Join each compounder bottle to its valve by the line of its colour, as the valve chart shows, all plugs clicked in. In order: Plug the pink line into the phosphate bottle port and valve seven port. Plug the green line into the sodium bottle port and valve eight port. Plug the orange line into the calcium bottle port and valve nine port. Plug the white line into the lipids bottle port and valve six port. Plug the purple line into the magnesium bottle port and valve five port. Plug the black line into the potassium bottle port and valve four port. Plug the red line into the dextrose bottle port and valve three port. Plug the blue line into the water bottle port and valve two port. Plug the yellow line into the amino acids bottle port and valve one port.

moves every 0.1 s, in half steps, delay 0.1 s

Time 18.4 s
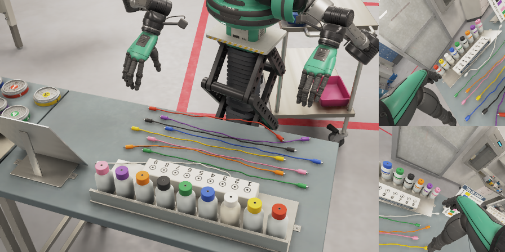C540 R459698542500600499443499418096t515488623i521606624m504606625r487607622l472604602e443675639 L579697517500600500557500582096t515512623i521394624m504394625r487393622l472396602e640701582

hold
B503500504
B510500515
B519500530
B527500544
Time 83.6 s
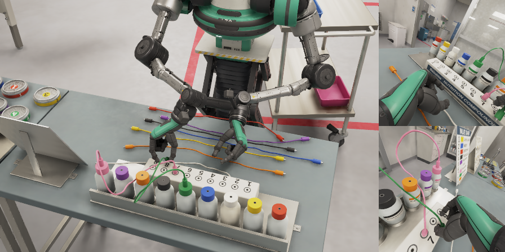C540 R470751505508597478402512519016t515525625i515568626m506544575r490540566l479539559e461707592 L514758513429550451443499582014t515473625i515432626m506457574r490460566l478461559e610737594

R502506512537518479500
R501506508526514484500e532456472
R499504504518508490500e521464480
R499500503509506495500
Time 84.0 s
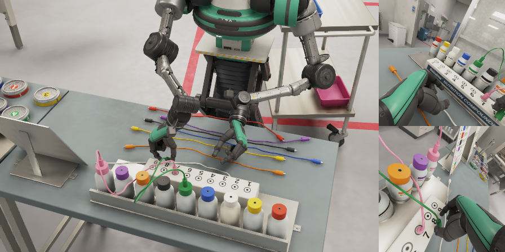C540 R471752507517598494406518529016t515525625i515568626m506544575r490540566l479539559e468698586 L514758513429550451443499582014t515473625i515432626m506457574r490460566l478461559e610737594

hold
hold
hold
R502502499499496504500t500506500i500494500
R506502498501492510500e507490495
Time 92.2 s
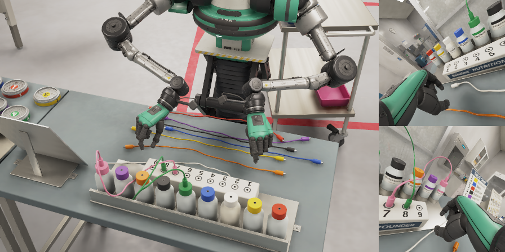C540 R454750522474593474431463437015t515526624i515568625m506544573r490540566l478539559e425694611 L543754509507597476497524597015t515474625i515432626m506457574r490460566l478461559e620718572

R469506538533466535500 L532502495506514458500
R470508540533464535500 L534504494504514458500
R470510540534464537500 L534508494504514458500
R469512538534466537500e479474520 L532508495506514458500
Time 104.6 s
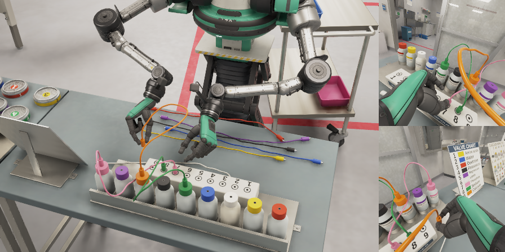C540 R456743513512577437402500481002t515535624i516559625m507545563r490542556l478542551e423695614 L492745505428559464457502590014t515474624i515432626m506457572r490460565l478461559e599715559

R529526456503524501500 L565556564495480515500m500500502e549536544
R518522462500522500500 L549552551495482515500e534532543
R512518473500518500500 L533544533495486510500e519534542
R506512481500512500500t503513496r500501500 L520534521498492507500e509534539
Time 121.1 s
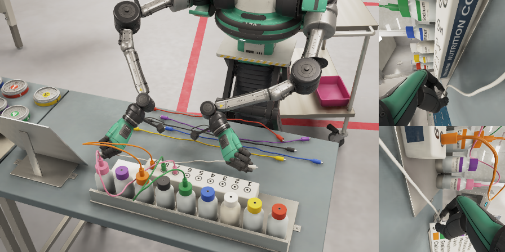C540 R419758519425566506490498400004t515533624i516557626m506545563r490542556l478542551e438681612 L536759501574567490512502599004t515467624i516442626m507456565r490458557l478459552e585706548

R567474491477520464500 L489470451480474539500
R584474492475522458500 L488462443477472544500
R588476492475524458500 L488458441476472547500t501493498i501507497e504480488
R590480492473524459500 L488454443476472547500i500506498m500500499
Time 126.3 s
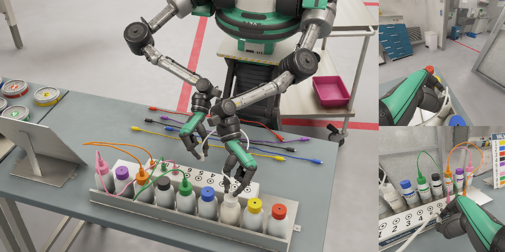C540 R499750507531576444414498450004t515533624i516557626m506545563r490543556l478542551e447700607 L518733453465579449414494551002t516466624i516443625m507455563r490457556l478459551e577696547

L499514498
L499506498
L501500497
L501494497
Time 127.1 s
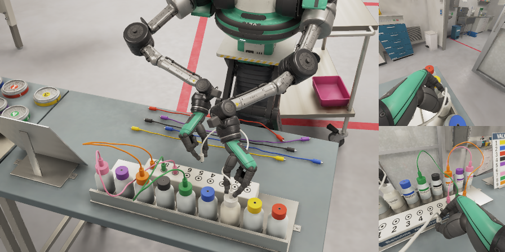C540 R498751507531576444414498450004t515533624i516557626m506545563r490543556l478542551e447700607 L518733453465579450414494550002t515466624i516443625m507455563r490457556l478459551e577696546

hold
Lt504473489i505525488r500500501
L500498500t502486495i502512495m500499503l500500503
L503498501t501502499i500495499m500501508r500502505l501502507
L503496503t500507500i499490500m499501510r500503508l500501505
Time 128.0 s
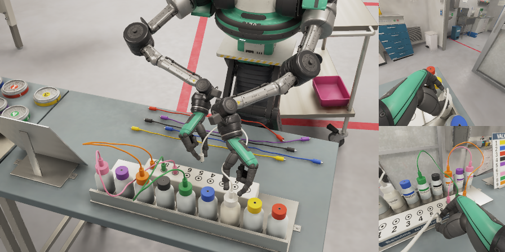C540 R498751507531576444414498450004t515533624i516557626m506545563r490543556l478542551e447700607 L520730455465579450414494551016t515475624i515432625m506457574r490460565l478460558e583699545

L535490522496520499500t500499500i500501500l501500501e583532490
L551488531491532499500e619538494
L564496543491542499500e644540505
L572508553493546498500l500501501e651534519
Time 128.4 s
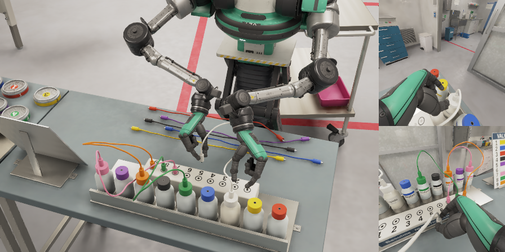C540 R498751507531576444414499450004t515533624i516557626m506545563r490543556l478542551e447700607 L530728462455577454426498568015t515474624i515432625m506456574r490460566l479460559e605707545

L565526560497548497500
L552540562501548496500
L522546558502546495500
L487544553504538494500
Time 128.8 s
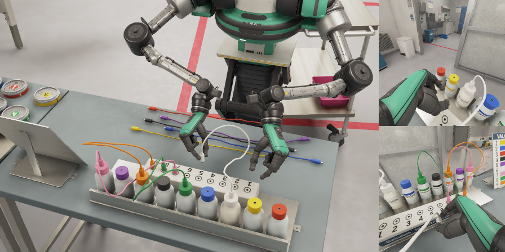C540 R499750507531576444414498450004t515533624i516557626m506545563r490543556l478542551e447700607 L540734474446578468449500586015t515474624i515432625m506456574r490460566l478461560e629711551

L451534542504530494500
L424518531504524492500e461502486
L412498516504518492500e437496478
Rt503513496i502489496 L412482503e424492476
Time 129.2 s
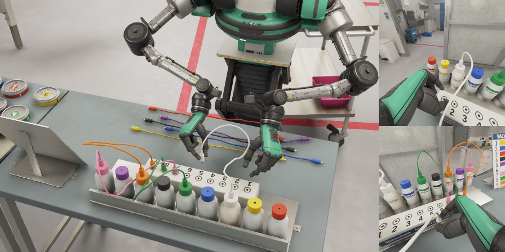C540 R499751507531576444414498450004t515533624i516557626m506545563r490543556l478542551e447700607 L529740482444581481468500595015t515474624i515432625m506456574r490460566l478461560e624711550

L419466492501502497500
L426454483501500497500
L432446475501500497500
L435442472501500497500
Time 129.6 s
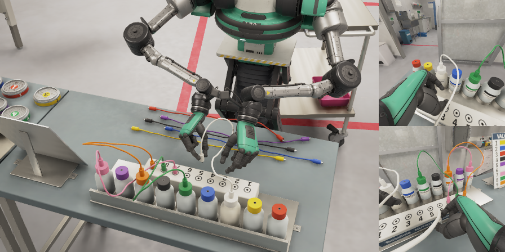C540 R499751507531576444414498450004t516533624i516558626m506545563r490543556l478542551e447700607 L513733480446583483470500595015t515474624i515432625m506456574r490460566l478461560e607707545

L437442471501500497500
L438442473
L436446476499498498500
Rt500513496i502487496 L438450479
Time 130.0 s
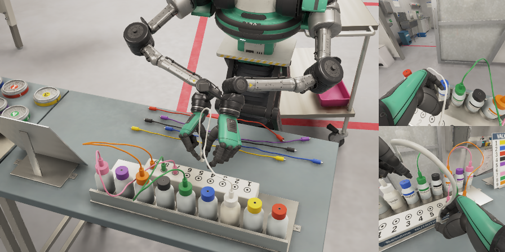C540 R499751507531576444414498450004t517533624i516558626m506545563r490543556l478542551e447700607 L499721474447584484470499595015t515474624i515432625m506456574r490460566l478461560e591699543

L447458482499500498500
Ri502487495 L461468486
Rt500514496i502486495 L474478492
L486486496
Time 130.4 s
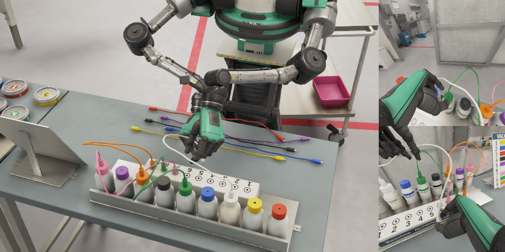C540 R498751507531576444414498450003t517533624i516557626m506545563r490543556l478542551e447700607 L489713471449584484470500595015t515474624i515432625m506456574r490460566l478461560e580691544

Rt500515495 L495492498
hold
Ri502485494 L500500500
Ri503484494
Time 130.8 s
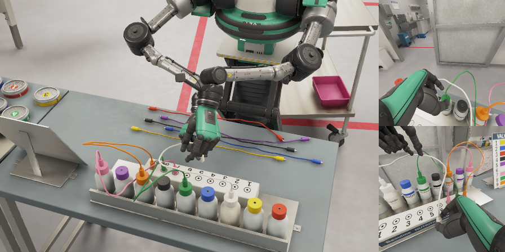C540 R499751507531576444414498450003t516534624i516558626m506545563r490543556l478542551e447700607 L488712470448584484470500595015t515474624i515432625m506456574r490460566l478461560e578690544

hold
hold
hold
R500496500500510500500 L515504507499500503500
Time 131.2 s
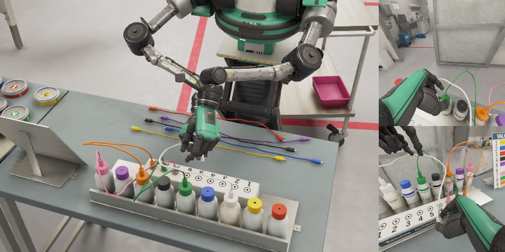C540 R499751507531576444414498450003t516533624i516558626m506545563r490543556l478542551e447700607 L488712470448584484470500595015t515474624i515432625m506456574r490460566l478461560e578691544

R498494501502522499500 L536510519497498510500e561534487
R494490494502534499500 L566528538495498515500
R488488485503544501500e537508461 L589546554494498519500
R486486479503548501500e547506454 L597562566493498522500
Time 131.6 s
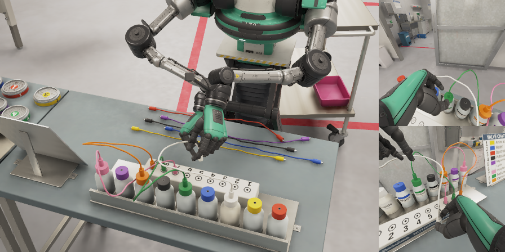C540 R497749506522577440406500466003t516533624i516558626m506545563r490543556l478542551e452702602 L497716476443580481469501595015t515474624i515432625m506456574r490460566l478461560e597702543

R483488476503550501500e553506452 L593572571493500522500
R483492474502550499500e557508452 L586586576493500522500
R482492472502550499500 L581590575493500522500
R484496472502550499500 L576596573493500522500
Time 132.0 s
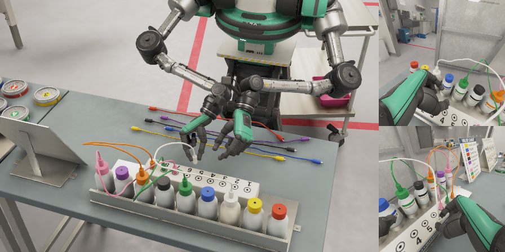C540 R492747500497578438400500505003t516533624i516558626m506545563r490543556l478542551e463703592 L517734492430567475467501595015t515474624i515432625m506456574r490460566l478461560e623716553

R488500470503548501500 L571596568493500522500
R491502474503546501500 L559590560493500522500e575526569
R492504477502544499500 L546578547494500519500e555518559
R494506483502536499500 L530562532495500517500e533516546
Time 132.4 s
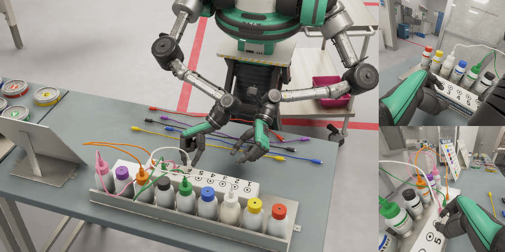C540 R489748496480579443406500534003t516533624i516558626m506545563r490543556l478542551e479703583 L529749503422556472467500594015t515474624i515432625m506456574r490460566l478461560e640722568

R496504489500526500500 L518546521498498511500
R498504494500516500500 L508528510498500507500
R497502497500508500500 L501514504499500503500
L500506500
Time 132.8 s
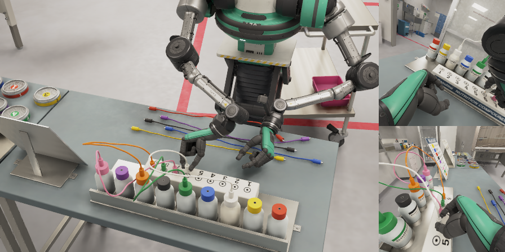C540 R488749494470580448413500550003t516533624i516558626m506545563r490543556l478542551e487702580 L532758506418549471467500594015t515474624i515432625m506456574r490460566l478461560e642725573

R500498500
hold
hold
R500504500501500504500
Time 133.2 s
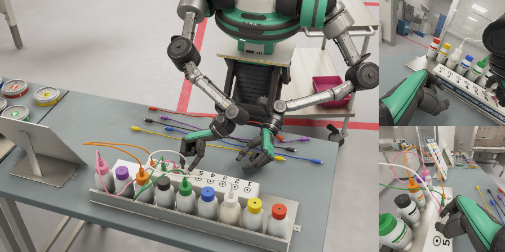C540 R488749494470580448413500550003t516533624i516558626m506545563r490543556l478542551e487702580 L532758507418550471466500594015t515474624i515432625m506456574r490460566l478461560e642725573

R497508499504500505500e512488492
R499508498504500505500e510486492
R499504498501500502500e504490494
R501506502
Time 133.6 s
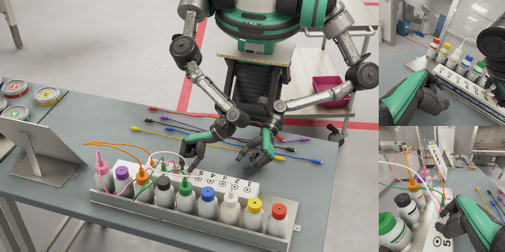C540 R488751493468580449413497550003t516533624i516558626m506545563r490543556l478542551e489700579 L532758506418550471466500594015t515474624i515432625m506456574r490460566l478461560e642725573

R498504501
R501506502
R502506499
hold
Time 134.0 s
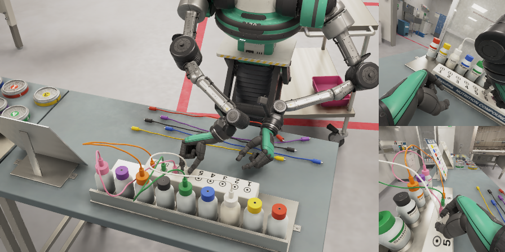C540 R488751493468580449413497550003t516533624i516558626m506545563r490543556l478542551e489700579 L532758507418550471466500594015t515474624i515432625m506456574r490460566l478461560e642725573

R500504500
hold
L500500500
Rt500518493i503481492
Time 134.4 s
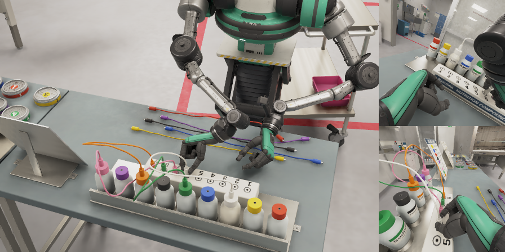C540 R488751493468580449413497550003t516534624i517558626m506545563r490543556l478542551e489700579 L532758507418550471466500594015t515474624i515432625m506456574r490460566l478461560e642725573

R498506501t501527489i505473487
R499510503t501528488i504471486
R499514503t502529487i505471485
R500518500
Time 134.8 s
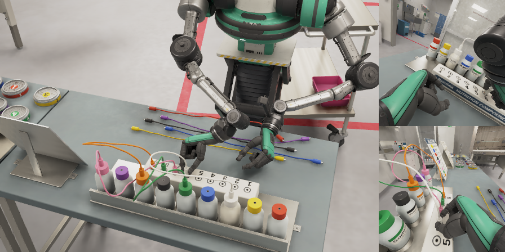C540 R488752494468579448413497550002t517534624i517557626m506545563r490543556l478542551e489701579 L532758507418550471466500594015t515474624i515432625m506456574r490460566l478461560e642725573

R499522498
R501524497t500528488
R502524499
Rt499526489i506470485
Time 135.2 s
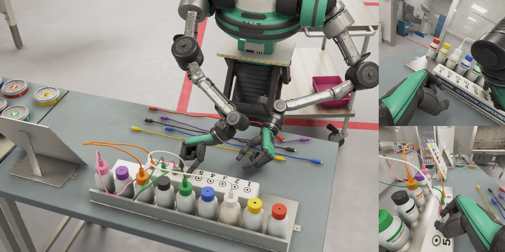C540 R488754494467579448413497550001t520536623i516558626m506545563r490543556l478542551e490701580 L532758507418550471466500594015t515474624i515432625m506456574r490460566l478461560e642725573

R499512498
R499502498
R500496500
R500494500
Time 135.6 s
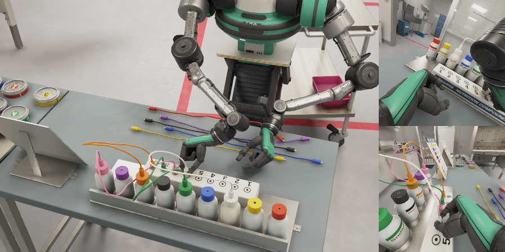C540 R488754494468580449413497550002t520535624i516557626m506545563r490543556l478542551e490701580 L532758507418550471466500594015t515474624i515432625m506456574r490460566l478461560e642725573

R500494500
R500494500
Rt500528488
hold
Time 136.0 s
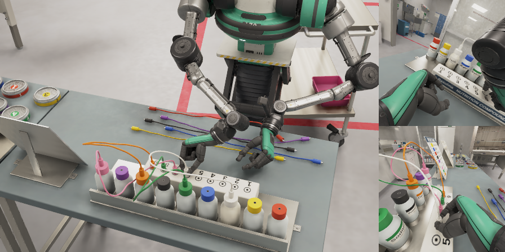C540 R488753494468580449413497550002t519535624i516557626m506545563r490543556l478542551e490701580 L532758506418550471466500594015t515474624i515432625m506456574r490460566l478461560e642725573

R501498502
hold
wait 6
Rt501527488i505472487
R500498500t500513496i502486495
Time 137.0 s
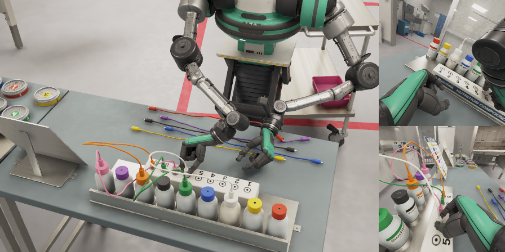C540 R488753494468580449413497550002t519535624i516557626m506545563r490543556l478542551e490701580 L532758506418550471466500594015t515474624i515432625m506456574r490460566l478461560e642725573

Rt500499500i499500500
Ri500501500
R500498500t500499500i500501500
Rt500499499i500502499
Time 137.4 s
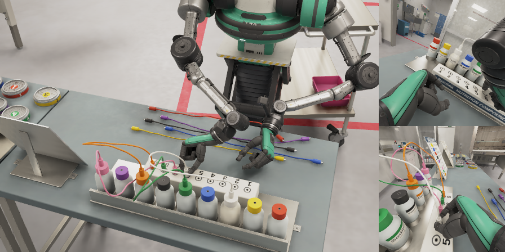C540 R488753494468580449413497550006t519532624i516560626m506545563r490543556l478542551e490701580 L532758507418550471466500594015t515474624i515432625m506456574r490460566l478461560e642725573

Rt500497499i500503499
Rt498492500i499509499m500501503r500500503l500499501
Rt497494501i499508500m500500505r500498506l501498505
Rt497497501i499505500m500499508r500496505l500498504
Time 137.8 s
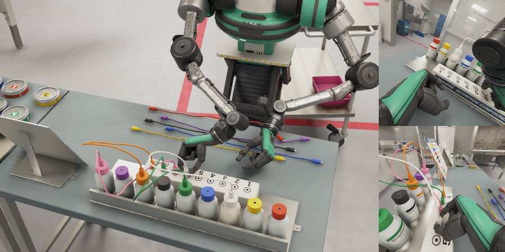C540 R488753494468580449413497550015t517526624i515567625m506545566r490543559l478541553e490701580 L532758507418550471466500594015t515474624i515432625m506456574r490460566l478461560e642725573

Rm500499505r500498505l501498504
R501498502r500501503l501499504
R503498503i500499500m500500502r500501503l501500504
R508494510r500500502
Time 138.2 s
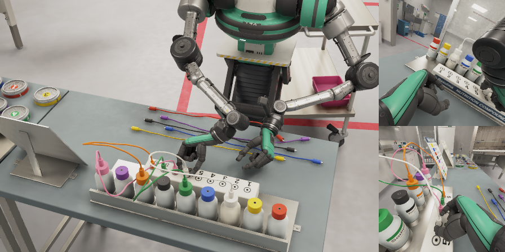C540 R488753494468580449413497550016t516526625i515569625m506544571r490541564l479539558e489701580 L532758507418550471466500594015t515474624i515432625m506456574r490460566l478461560e642725573

R514488521m500500502
R512486530505496502500m500500502r500499501
R505490532514490504500
R494494549528480507500m500500502
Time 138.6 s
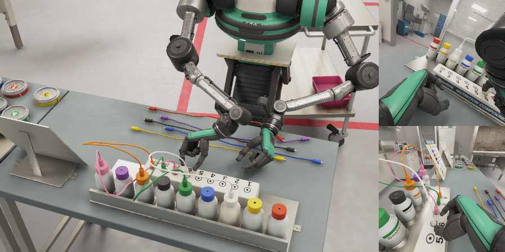C540 R490751499469581451412494547015t516526625i515568625m507544573r490540566l479539559e485702581 L532758507418550471466500594015t515474624i515432625m506456574r490460566l478461560e642725573

R480492571537472510500e426494524
R469492587543466513500e406462522
R459494595544466512500e405432519
R453498597547466513500e412426522 L502496506502500493500
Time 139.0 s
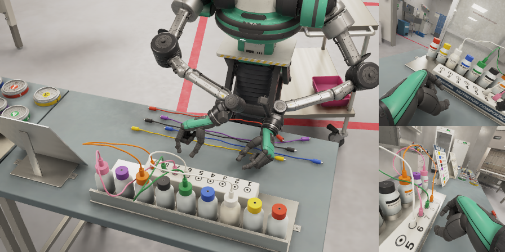C540 R485750516471590468405477522015t516526625i515568625m507544574r490540566l479539559e467696586 L532758507418550471466500594015t515474624i515432625m506456574r490460566l478461560e642725573

R452498598549466513500e425438528 L505492513504500482500
R451498596549466513500e432450536 L513488525508502468500
R450498594547466513500e439446538 L518484540511504454500
R448500594547466513500e444444541 L527482552514504444500
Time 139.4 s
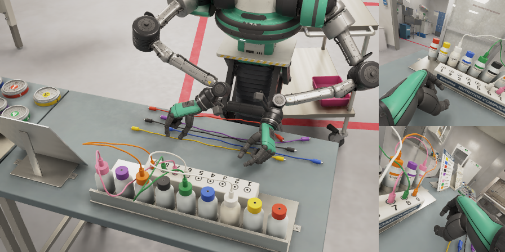C540 R475749536467594490407466488015t516526625i515568625m507544574r490540566l479539559e452684593 L535757512430567475468502595015t515474624i515432625m506456574r490460566l478461560e643721569

R448502594547466513500e448454546 L531482557515504440500
R448504593546466511500e452462551 L533484556515504440500
R449504590546466511500e455466554 L533486556517506441500
R449504590547466513500e459472557 L534486554517506441500
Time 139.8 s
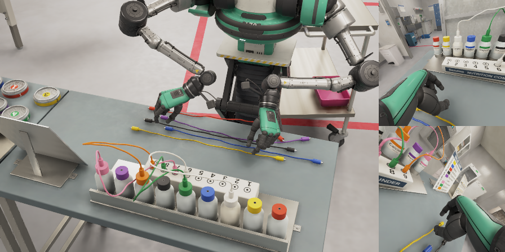C540 R464750556458590511417467455015t516526625i515568625m507544574r490540566l479539559e442675603 L543755524463592485473505596015t515474624i515432625m506456574r490460566l478461560e639719563

R450506592547466513500e459484565 L534490554515504440500
R456504579539472510500e468488560 L529492547512504449500
R467504558528480507500 L521494535510502461500
R478504540521484505500 L514494527509502471500e472486474
